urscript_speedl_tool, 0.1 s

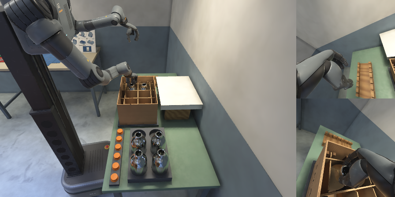R -123 659 1031, 0 100 0, 45 -1 89, 31, tips 17 21 123, 25 68 125, 6 69 125, -14 43 56. L -117 379 1253, 1 100 0, -79 1 -61, 44, tips 17 -16 124, 26 -77 124, 6 -77 125, -13 -40 66. Base. Camera 832, 1 61 79, 100 -1 0

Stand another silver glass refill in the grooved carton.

speedl(in_tool([-0.002, -0.005, 0.009, 0.00, 0.00, 0.00]), a=5) # right
rq_move(213) # right
set_thumb([-0.010, -0.050, 0.019]) # right
set_index([0.000, 0.028, 0.008]) # right
set_middle([0.000, 0.027, 0.010]) # right
set_ring([0.000, 0.000, 0.000]) # right
speedl(in_tool([0.000, 0.000, 0.000, 0.00, 0.00, 0.00]), a=5) # left
rq_move(136) # left
set_thumb([0.000, 0.000, 0.000]) # left
set_index([0.000, 0.000, 0.000]) # left
set_middle([0.000, 0.000, 0.000]) # left
set_ring([0.000, 0.000, 0.000]) # left
set_base([0.000, 0.000, 0.00])
